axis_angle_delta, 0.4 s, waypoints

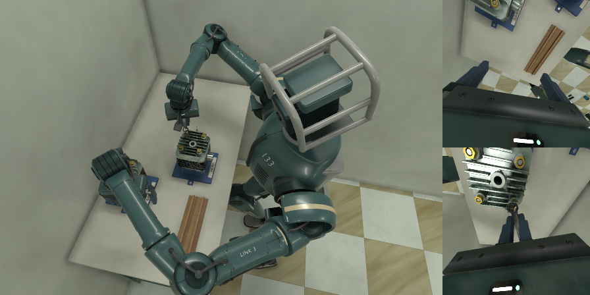R 382 -195 223, 2 -19 -98, 99 15 -1, 12. L 510 132 277, 1 0 -100, -100 1 -1, 110. Base. Camera 271 432 1016, -3 -54 -84, -100 3 1

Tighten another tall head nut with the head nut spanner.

right position: -0.1 -0.2 -0.8; rotation: -0.64 -0.05 -0.76 0.8; gripper: 0.0
left position: 0.0 0.0 0.0
base: 0.0 0.0 0.0
